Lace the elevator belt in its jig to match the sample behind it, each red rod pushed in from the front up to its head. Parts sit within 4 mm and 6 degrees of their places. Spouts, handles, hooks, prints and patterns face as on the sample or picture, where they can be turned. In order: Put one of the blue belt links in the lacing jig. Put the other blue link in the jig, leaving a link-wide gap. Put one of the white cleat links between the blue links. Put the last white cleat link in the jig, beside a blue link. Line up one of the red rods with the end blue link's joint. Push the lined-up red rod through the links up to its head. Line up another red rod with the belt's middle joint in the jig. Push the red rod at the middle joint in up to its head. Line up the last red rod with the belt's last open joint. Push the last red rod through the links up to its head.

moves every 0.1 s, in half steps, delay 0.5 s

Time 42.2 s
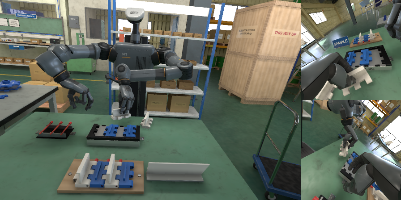C521 R428578424500600501599500514039t517519623i526574625m506574625r487540566e369530498 L470591446484598486447503585001t516464624i524447625m506446623r486457556e554539488

L503488478503538500500e524484512
L503488478501538502500e521486512
L502488479501536502500e517482510
L502490479503536500500
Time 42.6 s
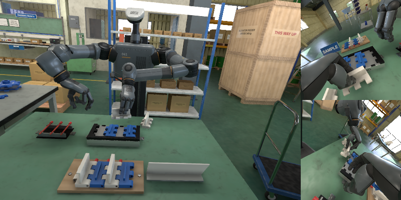C521 R428578424500600501599500514039t517519623i526574625m506574625r487540566e369530498 L471589442481598494473500596001t516464624i524447625m506446623r486457556e562536491

L502492479504538499500
L502490476503538500500
L502490476503538500500t505480492i499512495m500507497
L503492478502538499500
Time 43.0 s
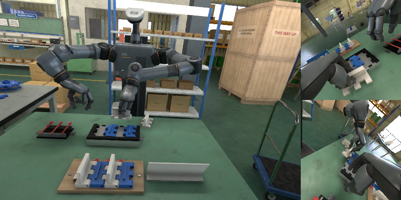C521 R428578424500600501599500514039t517519623i526574625m506574625r487540566e369530498 L471587437480598501502499600001t516464624i524447626m506446623r486457556e567532494

L502492479502538499500
L501492477502538499500
L501492477502538499500
L501494477500538497500
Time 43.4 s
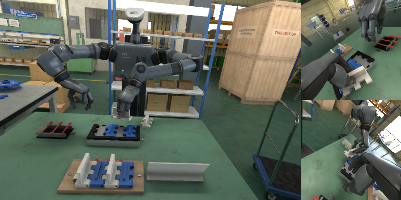C521 R428578424500600501599500514039t517519623i526574625m506574625r487540566e369530498 L471585432482598509530497595001t516464624i524447626m506446623r486457556e568529494

L501494477500538497500
L501496477500538497500
L502498479500538497500
L500502480502536496500
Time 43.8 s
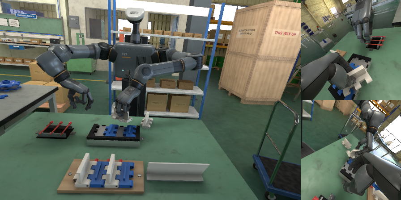C521 R428578424500600501599500514039t517519623i526574625m506574625r487540566e369530498 L472584428486598515555495583001t517464624i524447625m506447624r486457556e566526493

L500502483500532497500
L499504486500530497500
L501506487500528497500
L500506490499526498500
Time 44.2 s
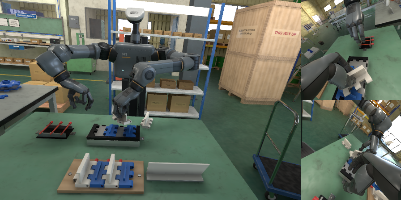C521 R428578424500600501599500514039t517519623i526574625m506574625r487540566e369530498 L472583422492598519576493565001t517464624i524447625m506447624r486457556e560528490

L498508491499526498500e464500492
L498512494500526497500
L499512496500526497500
L500508497500522497500
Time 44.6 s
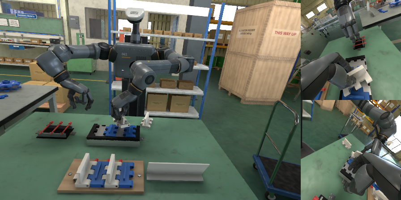C521 R428578424500600501599500514039t517519623i526574625m506574625r487540566e369530498 L472584419499598521589491544001t517464624i524447625m506447624r486457556e551531486

L500506500499518498500
L500504500500512500500
L500504500500506500500
L500504500
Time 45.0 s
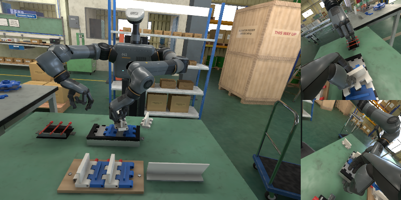C521 R428578424500600501599500514039t517519623i526574625m506574625r487540566e369530498 L472587416505598520596490525001t517464624i524447625m506447624r486457556e542532484

L501504502
hold
hold
L500498500
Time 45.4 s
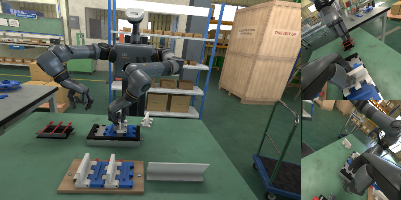C521 R428578424500600501599500514039t517519623i526574625m506574625r487540566e369530498 L472589416508598520599489512001t517464624i524447625m506447624r486457556e536533483

hold
hold
Lt503480492
L500498500500502500500
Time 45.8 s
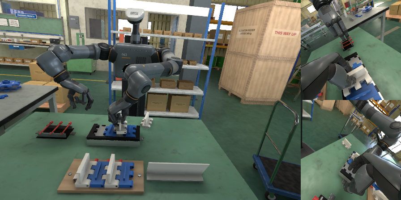C521 R428578424500600501599500514039t517519623i526574625m506574625r487540566e369530498 L472590416509598519599489511001t517464624i524447625m506447624r486457556e536534483

L500502497501508502500
L500506497502512503500
L500510500502510503500
L498512501
L500510500
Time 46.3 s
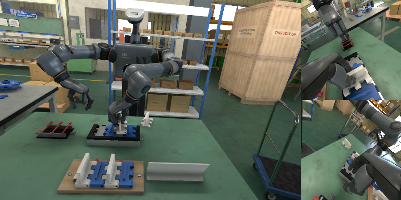C521 R428578424500600501599500514039t517519623i526574625m506574625r487540566e369530498 L472590416509598519599489511001t517464623i524447625m506447624r486457556e536534483

L502508499
L500508500
L498508501
L500506500
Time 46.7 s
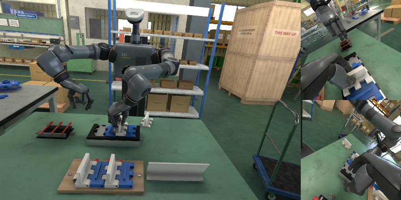C521 R428578424500600501599500514039t517519623i526574625m506574625r487540566e369530498 L472592415508598520600491504001t517464623i524447625m506447624r486457556e531535483

L501504502
hold
hold
hold
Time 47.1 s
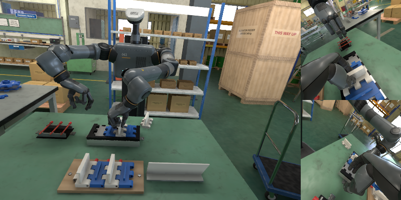C521 R428578424500600501599500514039t517519623i526574625m506574625r487540566e369530498 L472595415508598520600491504001t517464623i524447625m506447624r486457556e529536483

L500500500t502490497i500506498m500504498
Lt499500500i500501500m500501500
Lt500501500i500499500m500499500
L501498502t500501500i500498500m500498500
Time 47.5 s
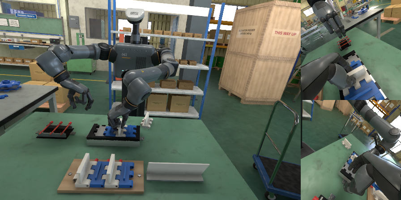C521 R428578424500600501599500514039t517519623i526574625m506574625r487540566e369530498 L472596415508598520600491504001t517464623i524447625m506447624r486457556e530537483

Lt500501500i500495501m500497500
Lt501501499i500496500m500496500
L500500500t501507499i501485498m500491500r500501504
Lt501511499i502480496m500487500r500503506
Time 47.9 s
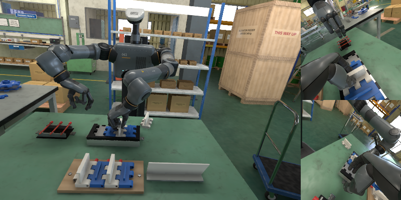C521 R428578424500600501599500514039t517519623i526574625m506574625r487540566e369530498 L472596415508598520600491504004t516466624i524446626m506446624r486457556e529537483

Lt500508500i502484497m500489501r500503507
Lt500503501i501494500m500494501r500501505
Lr500500504
Lt500499500i500503501
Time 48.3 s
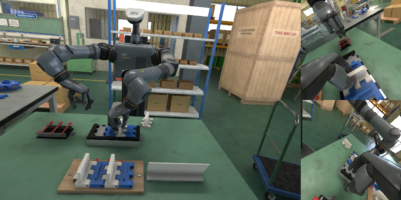C521 R428578424500600501599500514039t517519623i526574625m506574625r487540566e369530498 L472596415508598520600491504009t517469624i524445626m506443624r486457556e530536483

Lr500500502
L500498500
L500494500
L498492501
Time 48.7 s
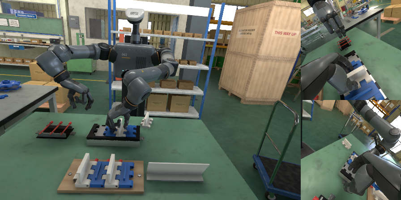C521 R428578424500600501599500514039t517519623i526574625m506574625r487540566e369530498 L472596415508598520600491504032t517477624i526428624m506431625r487460564e529536483

R505500504 L497488500
R516502508e498492501 L497482500
R536504516500504500500 L498472501500498500500
R561506525500508497500 L501458502
R579508533500510497500 L518450504498492501500
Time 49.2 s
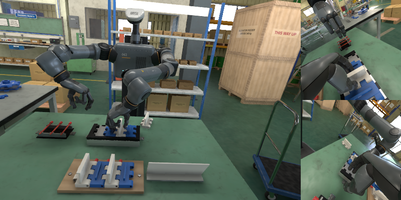C521 R428578424500600501599500514039t517519623i526574625m506574625r487540566e369530498 L472595415508598520600491504030t517476623i526430625m506431625r487460566e529536483

R590508538499510498500 L546450508494484502500e594476510
R597510540500510500500 L576462516492476503500e628482525
R601512542499512498500 L595472522491472504500e638484542
R600512541499512498500e517502485 L603482526491472504500
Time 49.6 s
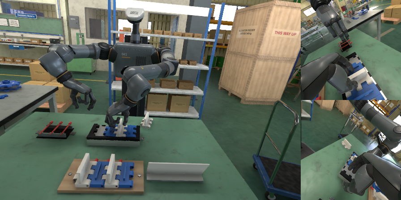C521 R432579425500600501599500513039t517519623i526574625m506574625r487540566e369529498 L472591415508598520599491505030t517476623i526430625m506431625r487460566e530534483

R597512540500512497500 L601486525490472503500
R595512542500510497500 L601490525491472502500
R595516542499510498500 L602494524490472500500
R596514539499512498500 L601494522490472500500
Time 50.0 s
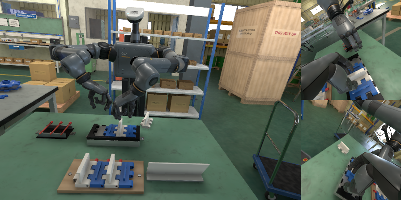C521 R450581433501600501600499505039t517519623i526574625m506575625r487540566e370530497 L480581417505598517598492516030t517476623i526430625m506431625r487460566e548530485

R597516540500512497500e546506471 L598496522490472500500
R593518538500510497500 L586498519492476499500
R584520537499510498500 L563500515494482499500
R569518529499510498500 L542500509497488500500
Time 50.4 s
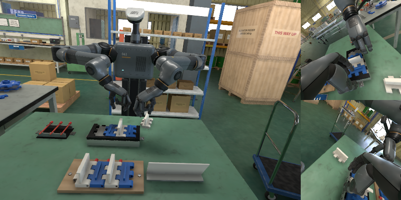C521 R472584442502600501600498496039t517519623i526574625m506575625r487540566e375531493 L503578422500600509593496537030t517476623i526430625m506431625r487460566e573527498

R547516520 L526500505499492498500
R529514513499504498500 L517500503499496498500
R516510508 L508500501499498498500
R508508504 L506500501
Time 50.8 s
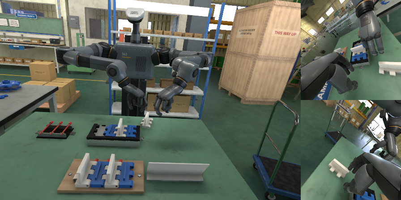C521 R493587450503600501599497488039t517519623i526574625m506575625r487540566e385533487 L523577426499600501583500555030t517476623i526430625m506431625r487460566e588523514

R504506502
hold
R500502500
hold
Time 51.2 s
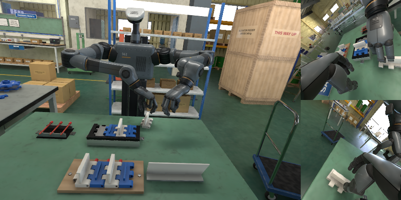C521 R504591455503600500598497483039t517519623i526574625m506575625r487540566e392536484 L530577427500600500579500561030t517476623i526430625m506431625r487460566e591522519

hold
hold
R500506500t500505501i500495500m500495500
R500514500
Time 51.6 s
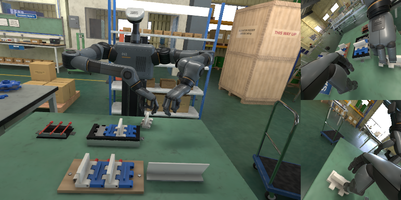C521 R505592456503600500598497482039t517519623i526574625m506575625r487540566e393537484 L531577427500600499579500561030t517476623i526430625m506431625r487460566e591522520

R500526500i500495500m500494500
R500534500t500505500i500495500m500494500
R500538500t500506500i500495500m500494500
R498538501i500495500m500494500
R500530500t500506500i500495500m500494500e503508500
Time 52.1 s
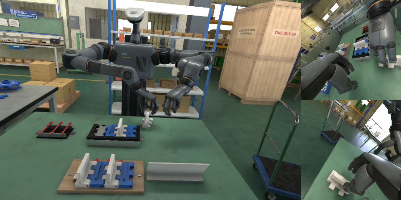C521 R505593456504600500598496482037t517520623i526573625m506574625r487540566e393537484 L531577427500600499579500561030t517476623i526430625m506431625r487460566e591522520

R500518500t500506500i500495500m500494500
R500506500500502500500t500506500i499495500m500494500 L501498502
Rt500506500i499495500m500494500
Rt500501500i499494500m500494500
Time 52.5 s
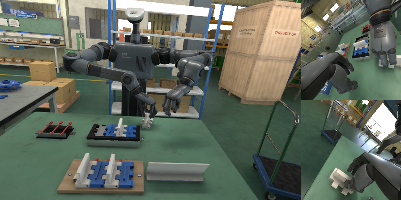C521 R505599456504600500598497482023t517526624i525566625m506566625r487540566e394541484 L531577427500600499579500561030t517476623i526430625m506431625r487460566e591522520

Ri499494500m500495500
Rt500502499m500498499
Rt501512497i500497499m500497498
Rt502519494i500495497m500494496r500500497
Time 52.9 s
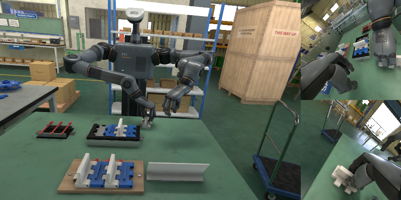C521 R505604456503600500598497482010t517533624i525560625m506558625r487540566e394542484 L531577427500600499579500561030t517476623i526430625m506431625r487460566e591522520

Rt502523492i499492496m500491495
R500500500r500500497 L500500500
R500498500i499489496m500490495r500500497
R500490500r500500497
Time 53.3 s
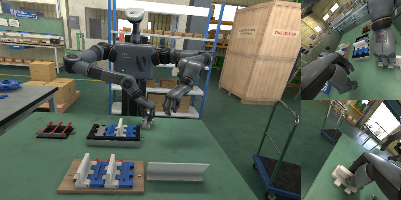C521 R505604456504600500598496482004t517533624i524554625m506553625r487540566e394542484 L531577427500600499579500561030t517476623i526430625m506431625r487460566e591522520

R500480500r500500497
R500462500
R501452502i499489495r500501497
R501456502
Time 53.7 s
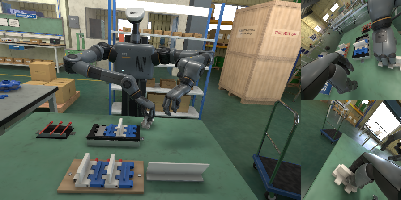C521 R505604456504600500598496482001t517538624i524555625m506554625r487540563e394543484 L531577427500600499579500561030t517476623i526430625m506431625r487460566e591522520

R500468500
Rr500501499
R500494500
hold
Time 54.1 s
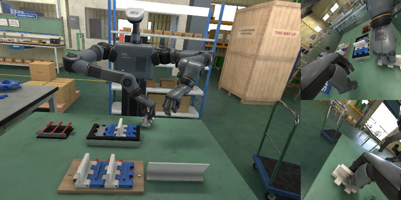C521 R505600456504600500598497482000t517538624i524555625m506554625r487540560e393541484 L531577427500600499579500561030t517476623i526430625m506431625r487460566e591522520

hold
R494488495500498500500
R483476487500496500500
R464464472500494500500
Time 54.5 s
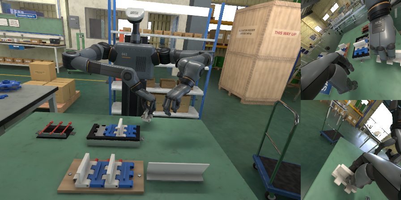C521 R505593456503600500598497482000t517538624i524555625m506554625r487541557e393538484 L531577427500600499579500561030t517476623i526430625m506431625r487460566e591522520

R444458457500490500500
R428454446499488498500
R422456441500488497500
R417462437500488497500
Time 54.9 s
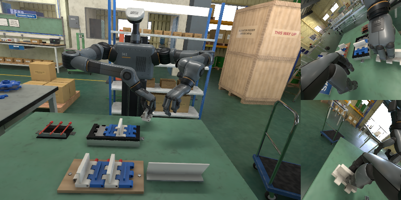C521 R505592455504600500598497483000t517538624i524555625m506554625r487542557e393537484 L531577427500600499579500561030t517476623i526430625m506431625r487460566e591522520

R417466437499488498500
R415472436500488500500e484492509
R414478434500488500500e494494505
R414492434500488500500
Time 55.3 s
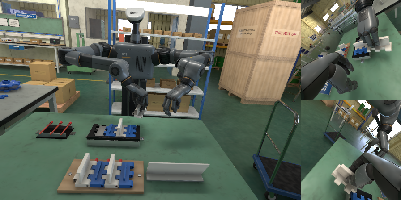C521 R492583445504600500599496490000t517538624i524555625m506554625r487542557e386532486 L531577427500600499579500561030t517476623i526430625m506431625r487460566e591522520

R415508436500488500500
R426530443499488498500
R440548455499488498500
R463552473498490501500
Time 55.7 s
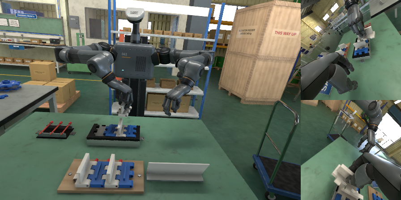C521 R474577431506600500600494499000t517538624i524555625m506554625r487542557e381531489 L531577427500600499579500561030t517476623i526430625m506431625r487460566e591522520

R483544487498494501500
R495530496498496501500
R500518500
R500510500
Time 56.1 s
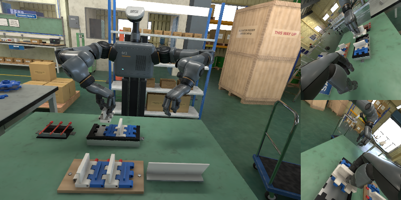C521 R457581418508600501599492508000t517538624i524555625m506554625r487542557e382533489 L531577427500600499579500561030t517476623i526430625m506431625r487460566e591521520

R500506500
hold
hold
R501498502
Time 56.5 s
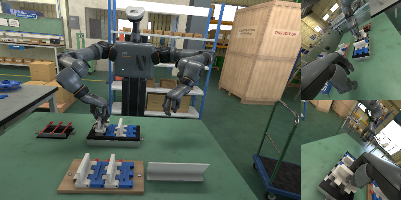C521 R453590415508600500599492513000t517538624i524555625m506554625r487542557e385538487 L531577427500600499579500561030t517476623i526430625m506431625r487460566e591521520

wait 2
R500500503
R500504503
R500508503502498499500
R501510502
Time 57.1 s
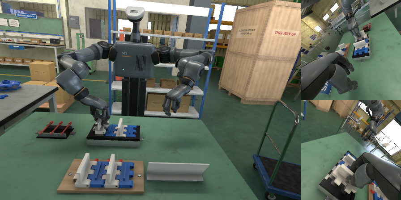C521 R453591415508600500599492513000t517538624i524555625m506554625r487542557e386539487 L531577427500600499579500561030t517476623i526430625m506431625r487460566e591521520

R500510500
R499508498
R500508500
R500506500
R500506503
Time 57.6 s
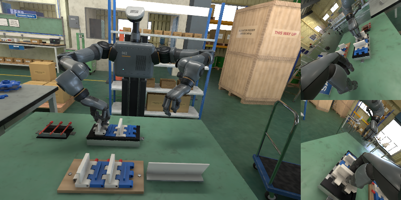C521 R453593416508600501599492513000t517538624i524555625m506554625r487542557e386539487 L531577427500600499579500561030t517476623i526430625m506431625r487460566e591521520

R500504503
hold
hold
hold
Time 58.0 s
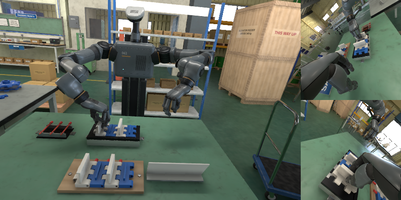C521 R453595416508600501599492514000t517538624i524555625m506554625r487542557e387541487 L531577427500600499579500561030t517476623i526430625m506431625r487460566e591521520

Rt501510497i500495498m500495498 L488504507
Rt501500500i500499500m500499500 L473510515
Rt500499500i500501500m500501500 L455520526
R498496501t500499500i500501500m500502500 L442528533
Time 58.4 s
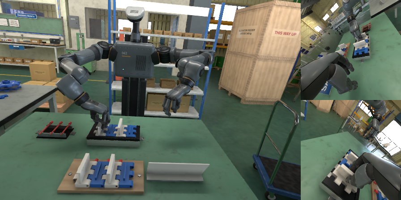C521 R453596416508600501599492514000t517538624i524555625m506554625r487542557e387541487 L531577427500600499579500561030t517476623i526430625m506431625r487460566e591521520

R498492501t500499499i500502499m500502499 L444530532
R497488500t500498500i500503500m500503500 L457526522
R497484500t500492500i501509500m500509500r500499503 L473520515
R497478500t500491500i501510500m500511500r500499505 L486516508
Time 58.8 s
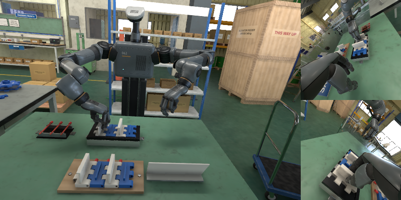C521 R453596416508600501599492514003t517536624i524556625m506555626r487542557e387541487 L527579429500600499579500561030t517476623i526430625m506431625r487460566e591521520

R498464501i501507500r500499505 L495512504
R491452502498502501500r500499506 L498508501
R469458505t500499500
R440474509500504503500r500500503e460478520 L500500500
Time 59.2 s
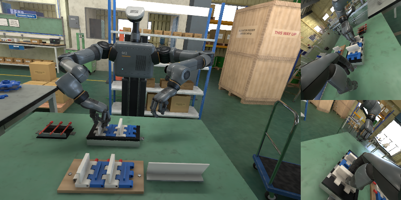C521 R453594416508600501599492514008t517534624i525559625m506558625r487542557e386541487 L517585435500600499579500561030t517476623i526430625m506431625r487460566e591523519

R417496512501504504500r500500502
R403512514501504504500
R400526516502504503500
R402534515501504504500
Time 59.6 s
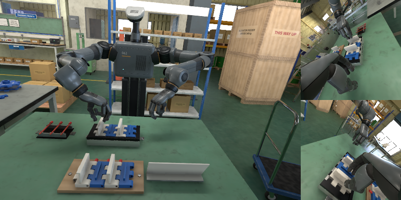C521 R451586416508600500599492513025t517526624i525567625m506568625r487540564e385538488 L516587436500600499579500561030t517476623i526430625m506431625r487460566e591525518

R411538514501504504500
R422538513501504504500e475502523
R444532509501502504500e485500513
R464526504
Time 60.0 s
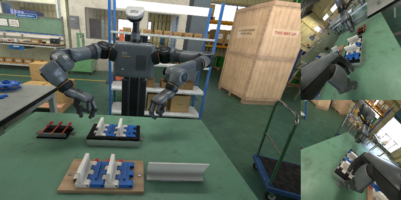C521 R433586419505600500599495510026t517526624i525567625m506568625r487540567e375535493 L516587436500600499579500561030t517476623i526430625m506431625r487460566e591525518

R480520503501502502500
R488512501
R496506501
R498504501
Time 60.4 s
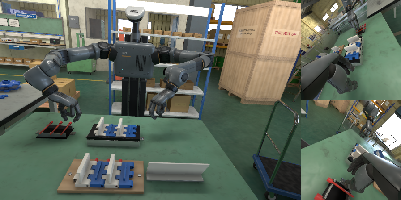C521 R415594421502600500600498507026t517526624i525567625m506568625r487540567e368537500 L516587436500600499579500561030t517476623i526430625m506431625r487460566e591525518

hold
R500502500
hold
hold
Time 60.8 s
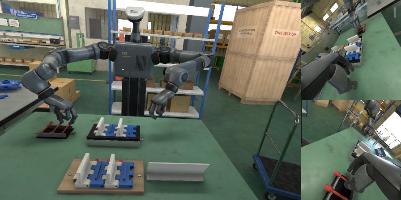C521 R411598422502600501600498506026t517526624i525567625m506568625r487540567e367538502 L516587436500600499579500561030t517476623i526430625m506431625r487460566e591525518

hold
R501504502t500506500i500495500m500494500
R501512502
R501522502i499495500m500494500
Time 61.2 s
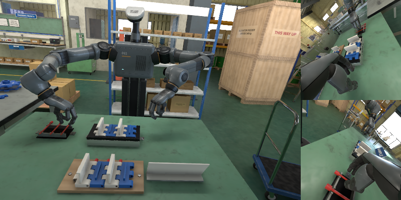C521 R411599422501600501600498506026t517526624i525567625m506568625r487540567e367538502 L516587436500600499579500561030t517476623i526430625m506431625r487460566e591525518

R500528500t500505500i499495500m500494500
R500524500501500502500t500505500i499495500m500494500
R501516502t500505500i499494500m500494500
R501508502t500505500i499494500m500494500
Rt500505500i499494500m500494500
